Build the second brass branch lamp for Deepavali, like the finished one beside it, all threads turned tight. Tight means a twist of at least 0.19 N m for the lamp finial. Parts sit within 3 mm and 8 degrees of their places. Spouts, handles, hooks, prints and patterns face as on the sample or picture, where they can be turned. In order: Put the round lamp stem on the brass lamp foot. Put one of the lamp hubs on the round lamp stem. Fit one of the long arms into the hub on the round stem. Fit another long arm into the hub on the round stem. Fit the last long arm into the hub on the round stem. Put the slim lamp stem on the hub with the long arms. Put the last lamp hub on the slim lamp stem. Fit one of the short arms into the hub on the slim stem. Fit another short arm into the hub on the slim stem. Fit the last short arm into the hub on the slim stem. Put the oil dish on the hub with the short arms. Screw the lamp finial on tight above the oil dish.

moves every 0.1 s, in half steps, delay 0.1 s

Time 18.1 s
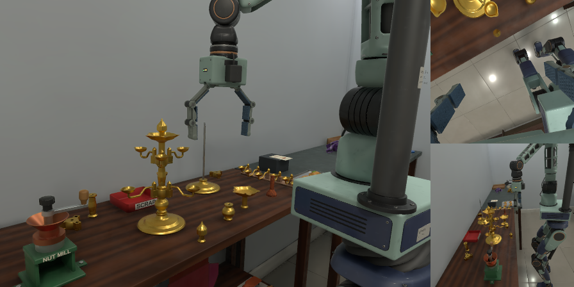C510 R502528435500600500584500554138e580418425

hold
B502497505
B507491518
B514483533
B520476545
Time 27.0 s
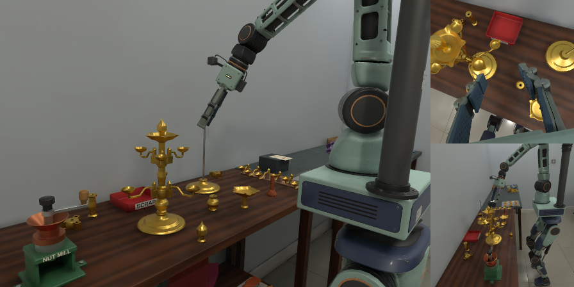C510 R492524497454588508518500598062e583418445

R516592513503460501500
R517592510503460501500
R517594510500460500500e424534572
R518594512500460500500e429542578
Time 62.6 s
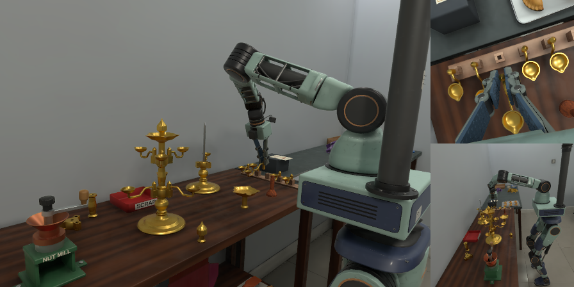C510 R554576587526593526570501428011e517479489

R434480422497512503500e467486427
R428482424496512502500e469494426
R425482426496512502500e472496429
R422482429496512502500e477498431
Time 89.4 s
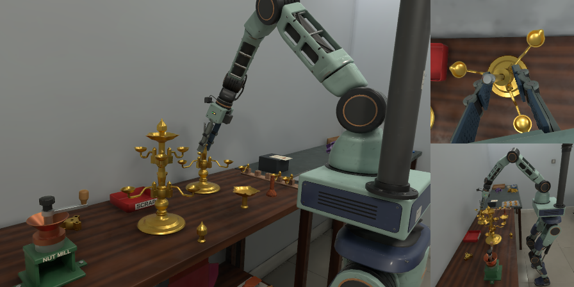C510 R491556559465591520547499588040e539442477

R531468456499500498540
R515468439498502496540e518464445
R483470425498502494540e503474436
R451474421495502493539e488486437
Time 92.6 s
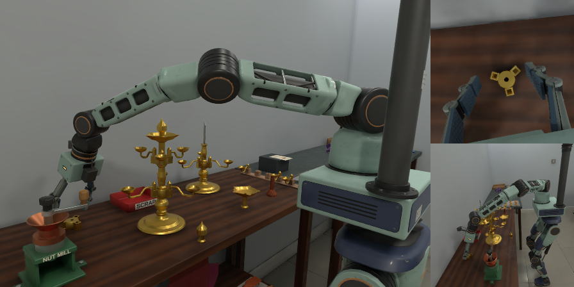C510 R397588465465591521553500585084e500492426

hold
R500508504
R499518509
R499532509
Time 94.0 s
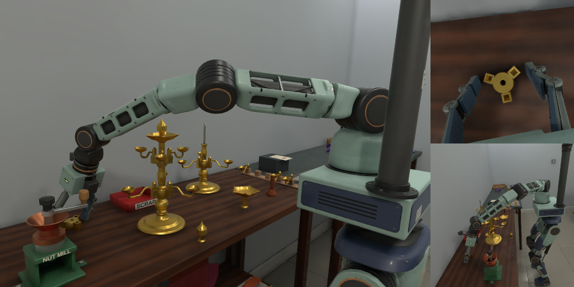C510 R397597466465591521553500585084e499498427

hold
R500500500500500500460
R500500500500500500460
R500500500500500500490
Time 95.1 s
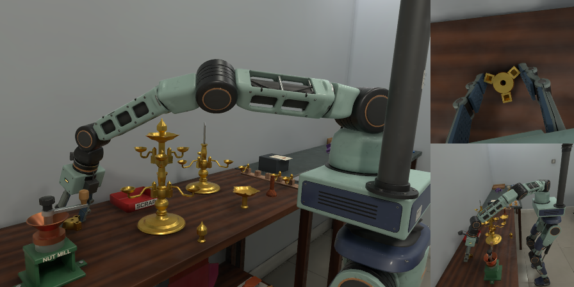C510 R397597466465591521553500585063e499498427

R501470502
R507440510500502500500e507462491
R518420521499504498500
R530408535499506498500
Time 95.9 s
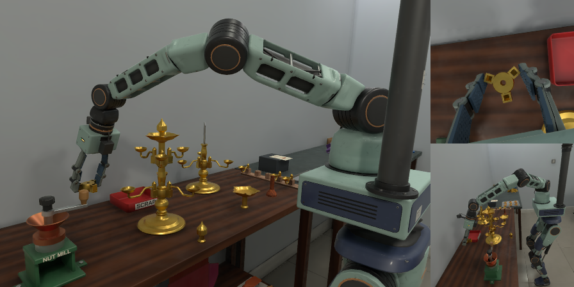C510 R405572477467592522557501582063e504477427

R559428566498508496500e527442517
R561434567498508496500e527448517
R562440569499508498500e527448523
R565444570499506498500e529450527
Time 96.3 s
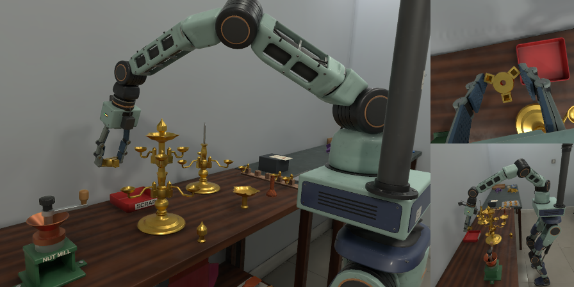C510 R419554493470592523563501578063e510463431

R569448575499506498500e529454527
R571456574499508498500
R573458575499508498500
R573462573500506500500
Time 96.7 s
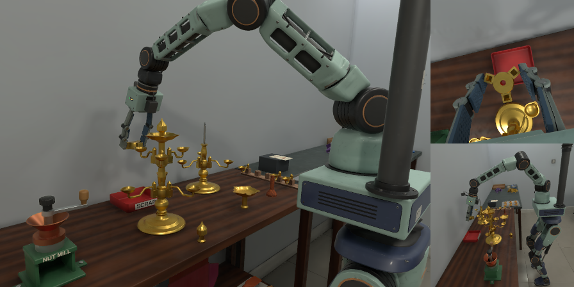C510 R434544509472593524567501575063e517452437

R577462578500506500500
R577464578500508500500
R576466576500508500500e529474527
R573464575503506501500e528478525
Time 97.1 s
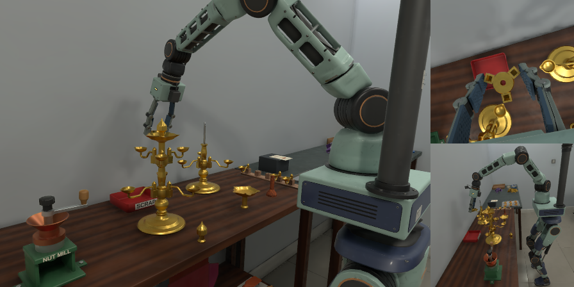C510 R451536525472593525570502571063e524444444

R573460575503506501500e530478529
R574456577503506501500e530478530
R572454576503506501500
R569454575503506501500
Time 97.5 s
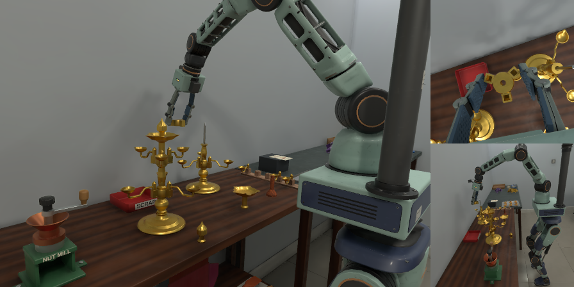C510 R465529540473592527573501569063e531439450

R568454573503506501500
R568456573501506502500
R562462569501506502500
R547476554
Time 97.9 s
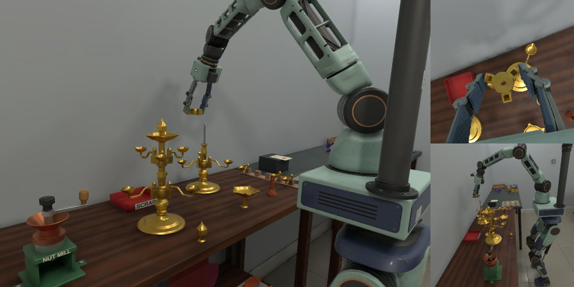C510 R481518558473592530576502565063e537436458

R529488533502502499500e500504515
R513496514502502499500
R503498503
hold
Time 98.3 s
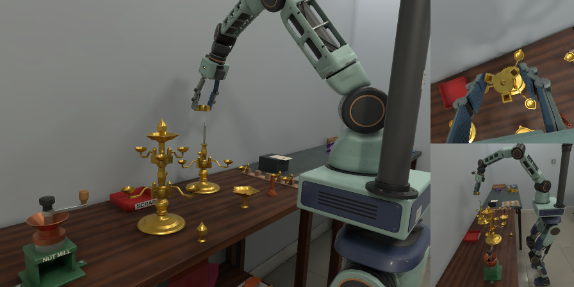C510 R487516564473591531577501564063e538436463

hold
R503504492
R509512485
R511524485501500497500
R507534486
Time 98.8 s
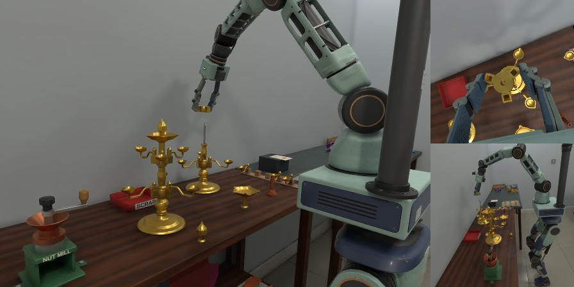C510 R488518563473591531577501563063e539435461

R503538492
R501534497
R502524499
R500518500
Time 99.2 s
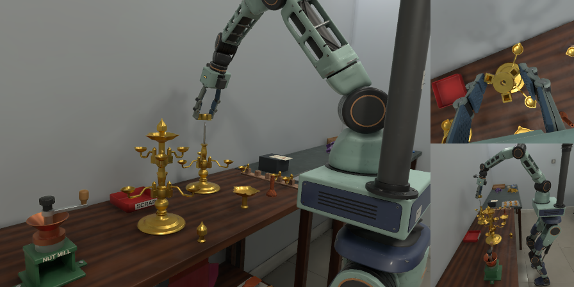C510 R489525561474591531577500563063e538436461

R502516499
R502514499
hold
R499500498
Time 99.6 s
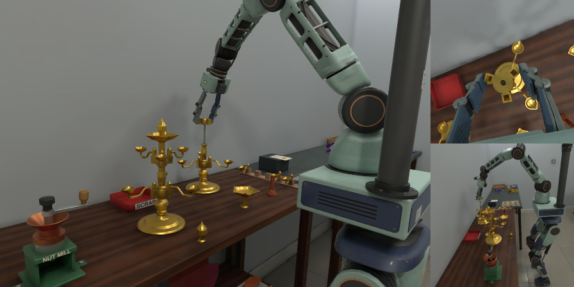C510 R489529561474591531577500564063e537436462

hold
hold
R500512500
R500528500
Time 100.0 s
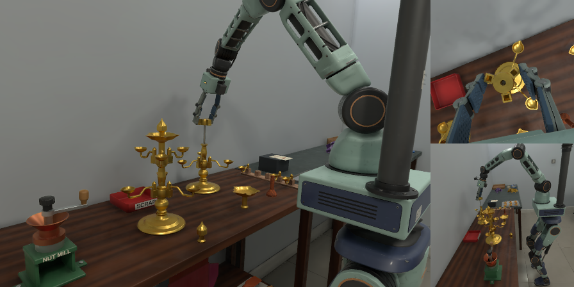C510 R489530561474591531577500564063e537436462

R500552500
R500566500
R500568500e480520515
R502558499
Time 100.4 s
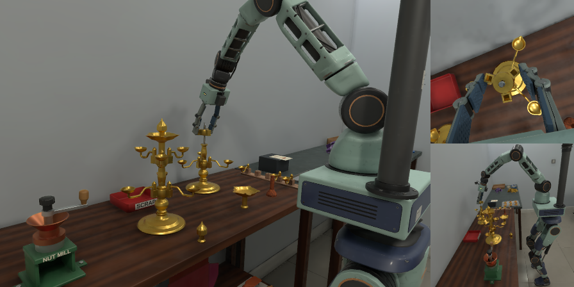C510 R489540561474592531577500564063e535439464

R502538499
R502520499
R499508498
hold
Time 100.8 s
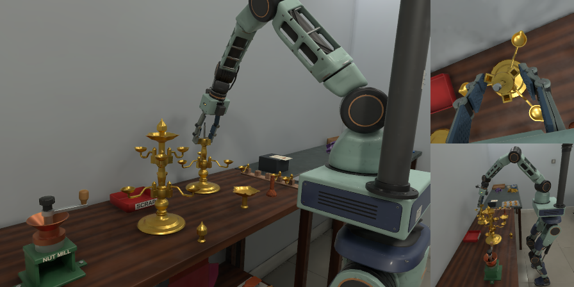C510 R489549561474591531577500564063e533442467

hold
R499506498500500500514
hold
hold
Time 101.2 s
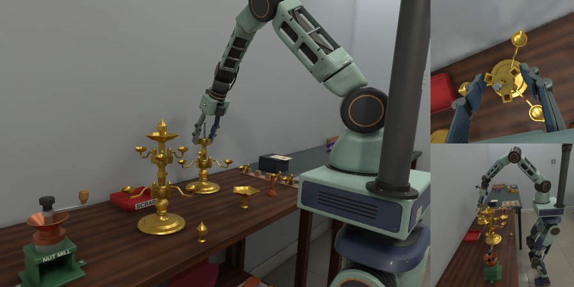C510 R489550561474591531577500564071e532442467

hold
R504492498
R506478493
R516468482500506500500
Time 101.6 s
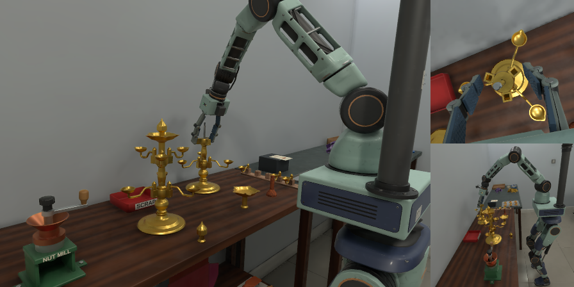C510 R489549561474591531577500564077e533442467

R532466467497514499500
R551472456497522497460
R571478452495532498460e520472439
R589486464494538496460
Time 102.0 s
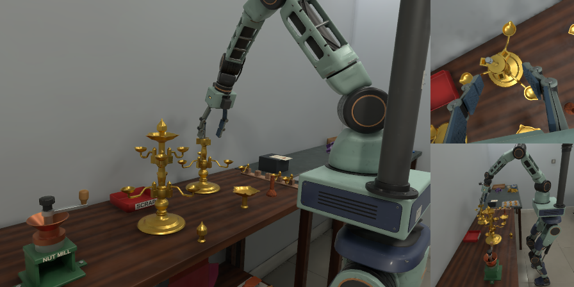C510 R498542553479592533584500554071e537436459

R599496488494540496462
R599510512494540496500
R601522527492540497500
R598532530492540497500
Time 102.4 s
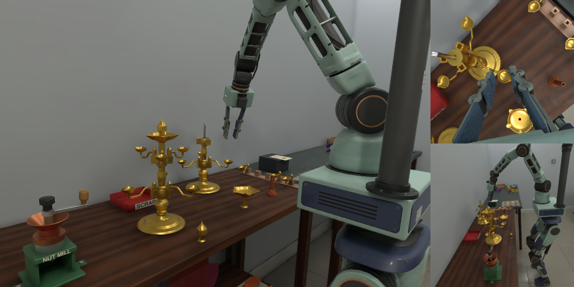C510 R518542552490594534596500527028e540433452

R596538531495540498500
R591540531495538498500e475528543
R594544532495540498500e476532551
R590546533496538500500e481534558
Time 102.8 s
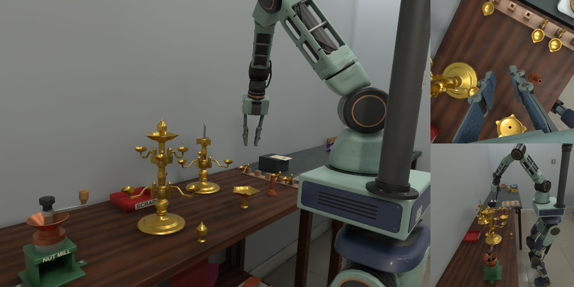C510 R539550559501595531600500497028e536437460

R590546533494538501500e486538565
R589546536494538501500e491542569
R588548538496538502500e497544573
R588550538496540502500
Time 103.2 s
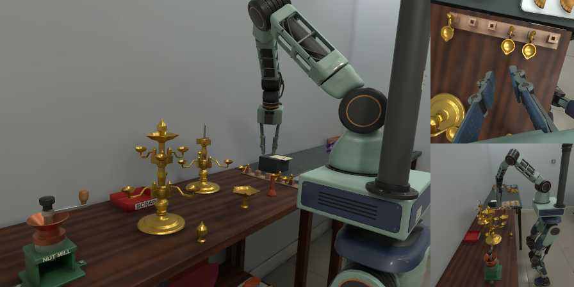C510 R556559565508596526596500472028e533445474

R586550539496540502500
R585554540494538502500
R577556539497536503500
R561550531499530503500
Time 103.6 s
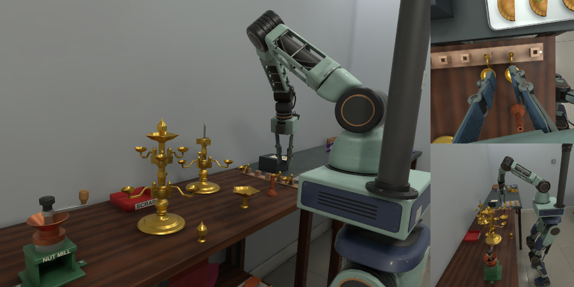C510 R577572575513598518582500442028e535457492

R539536520498520501500
R520520511500512500500
R508508503
hold
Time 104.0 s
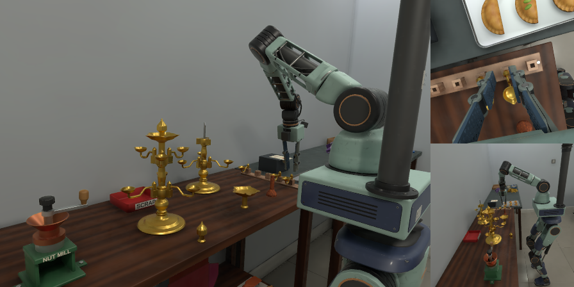C510 R585579579514598515573500431028e538465502

R500500500
hold
R499504498
R499512494
R501524491e495512504
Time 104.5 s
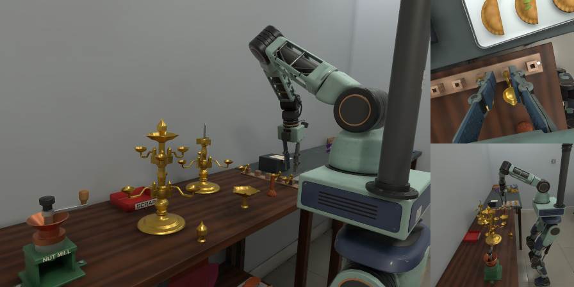C510 R585579578514598515573500432028e538465502

R502534495e496520511
R501536497
R500526500
R500516500
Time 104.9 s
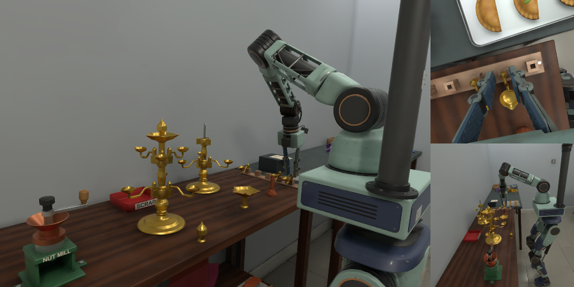C510 R585586577514598515573500431028e537468504

hold
hold
R500500500500500500472
hold
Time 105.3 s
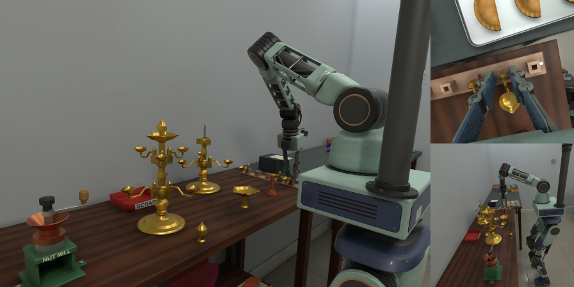C510 R585588577514598515573500432028e537469505

hold
hold
hold
hold
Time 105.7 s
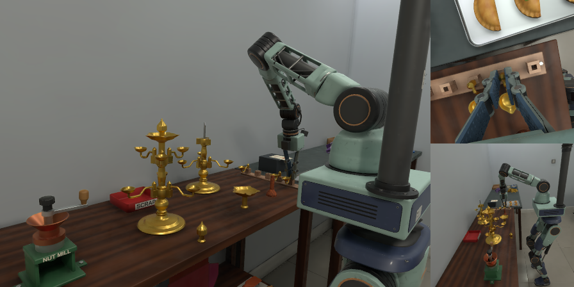C510 R585588577515598515573500432012e537470505

hold
hold
R498484501
R497470499
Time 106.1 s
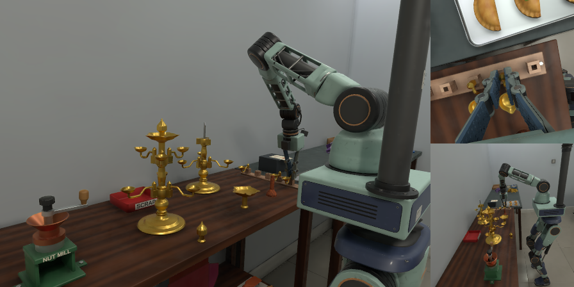C510 R585588577515598515573500432011e537470505

R493460494
R486456487501502502500
R465454469499508503500
R443458453498512501500e457476440
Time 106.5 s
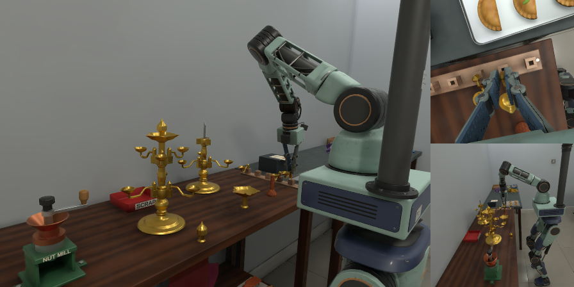C510 R584580576514598516573501431011e537464500

R421454458497514499500e444486430
R408450468498514501500e449492431
R405452471498516501500
R405456467498516501500
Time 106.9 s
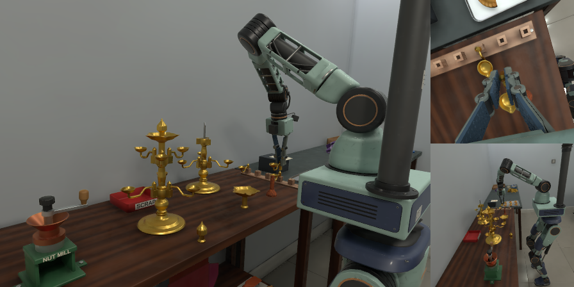C510 R570571568515598514567501425011e527460486

R402456464498516501500
R404460463498516501500
R405460462498516501500e470504441
R403458461499516503500e471506443
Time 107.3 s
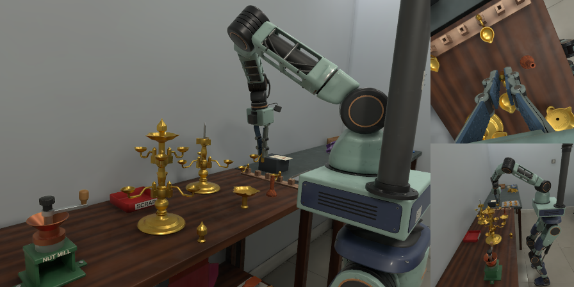C510 R547560560516598512556501417011e519459472

R403458461499516503500
R404460463498518501500
R403460466498518501500
R400460464499518503500
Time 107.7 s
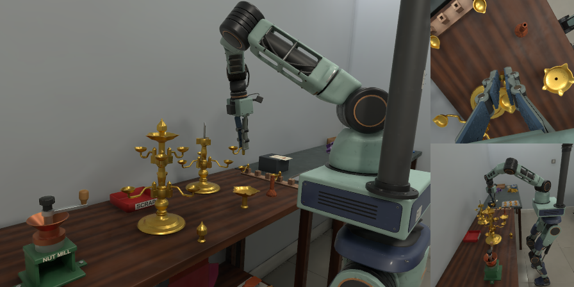C510 R529552552516598510547501412011e514460460

R402458468501518502500
R404458474501518502500e487518484
R400458484499518503500e486524504
R401458497499518503500
